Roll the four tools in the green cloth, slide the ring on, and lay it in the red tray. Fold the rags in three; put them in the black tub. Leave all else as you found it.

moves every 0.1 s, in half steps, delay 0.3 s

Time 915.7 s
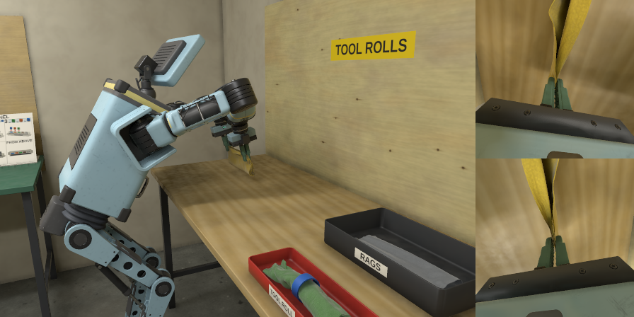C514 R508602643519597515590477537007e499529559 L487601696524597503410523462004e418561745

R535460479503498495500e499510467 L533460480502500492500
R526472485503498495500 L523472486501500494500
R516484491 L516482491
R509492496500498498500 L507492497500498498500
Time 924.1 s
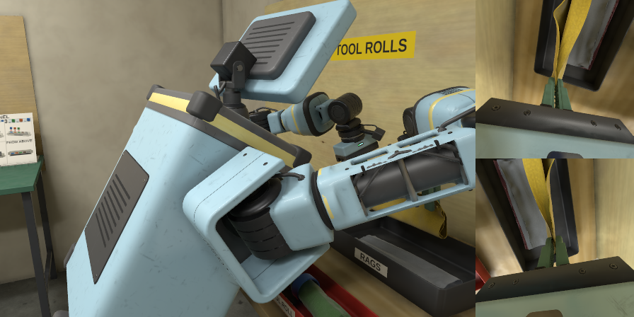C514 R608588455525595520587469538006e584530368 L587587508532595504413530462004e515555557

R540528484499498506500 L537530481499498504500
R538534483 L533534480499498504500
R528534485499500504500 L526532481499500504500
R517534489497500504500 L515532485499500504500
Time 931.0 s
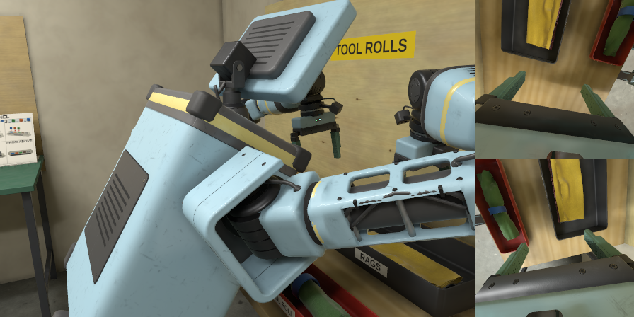C514 R587572427504598517591490540110e577536343 L553572505515598491409510459110e501546567

hold
hold
hold
hold
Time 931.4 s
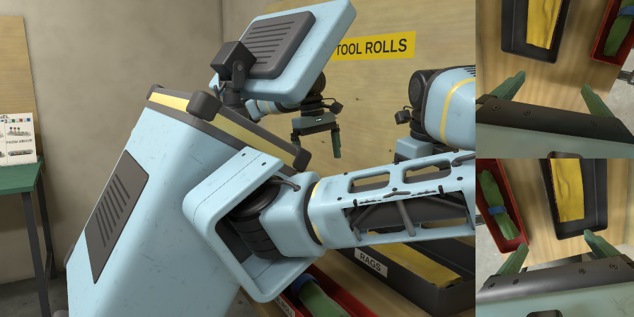C514 R587572427504598517591490540110e577536343 L553572505515598491409510459110e501546567

hold
hold
hold
hold
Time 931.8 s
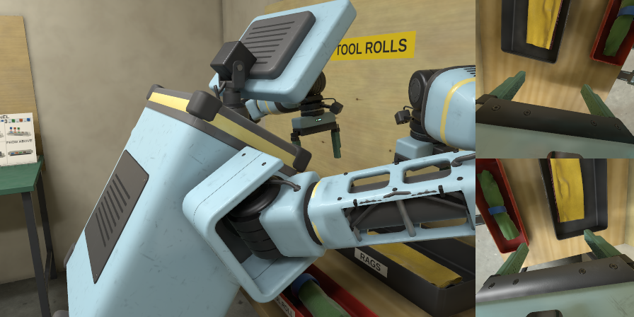C514 R587572427504598517591490540110e577536343 L553572505515598491409510459110e502546567

done
